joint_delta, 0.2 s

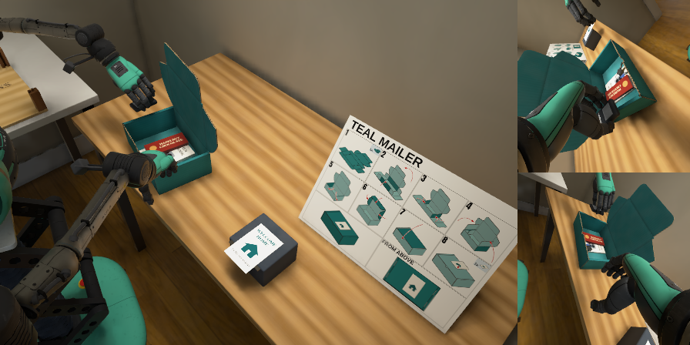R joints -30 98 34 136 98 -41 -9, 385 -164 150, 5 7 -100, 54 84 9, 62, tips 15 8 125, 21 86 126, 4 86 125, -12 86 122, -28 88 109. L joints 70 78 -66 122 95 -49 -47, 460 200 126, 32 4 -95, -18 98 -2, 37, tips 15 -20 124, 21 -73 126, 4 -72 125, -13 -67 121, -28 -69 109. Torso joints 231. Base. Camera 299 -819 848, 34 60 -73, 87 -49 0

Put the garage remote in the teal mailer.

R499500500499501500499501t500499500i500500500m500500500r500500500 L511405498494445469551485t500485497i500508498m500506498r500500500l500500500 B500500500
